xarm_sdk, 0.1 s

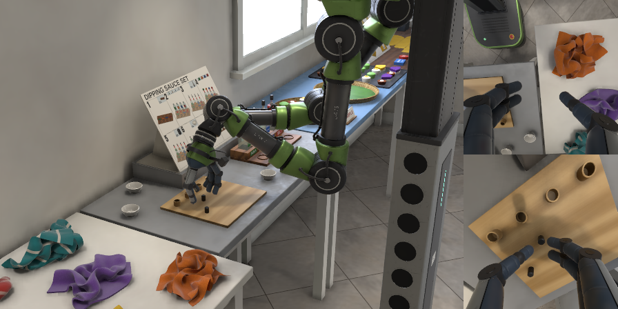R 558 142 66, -3 -5 -100, -47 -88 5, 21, tips 0 -20 146, 12 18 146, -12 18 146. L 388 400 197, 0 0 -100, 17 99 0, 59, tips 0 38 145, 12 -38 146, -12 -38 146. Base. Camera -435 1652 968, 46 -79 -40, -87 -50 -1
right.set_servo_cartesian([558.5, 142.3, 65.8, 177.0, 0.1, -28.3])
right.set_gripper_position(139)
right.move_thumb(0.0, -19.7, 145.8)
right.move_index(11.5, 18.2, 146.2)
right.move_middle(-11.5, 18.0, 146.3)
left.set_servo_cartesian([387.5, 399.6, 197.4, 179.9, -0.1, 170.3])
left.set_gripper_position(397)
left.move_thumb(0.0, 38.4, 145.5)
left.move_index(11.5, -37.7, 146.5)
left.move_middle(-11.5, -37.7, 146.5)
base.move(0.0, 0.0, 0.0)

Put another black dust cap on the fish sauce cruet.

right.set_servo_cartesian([558.2, 141.3, 60.9, 177.0, 0.1, -28.3])
right.set_gripper_position(142)
right.move_thumb(0.0, -19.5, 145.7)
right.move_index(11.5, 17.5, 146.1)
right.move_middle(-11.5, 18.1, 146.2)
left.set_servo_cartesian([387.7, 399.8, 197.2, 179.9, -0.1, 170.3])
left.set_gripper_position(400)
left.move_thumb(0.0, 38.4, 145.2)
left.move_index(11.5, -38.0, 146.6)
left.move_middle(-11.5, -38.0, 146.6)
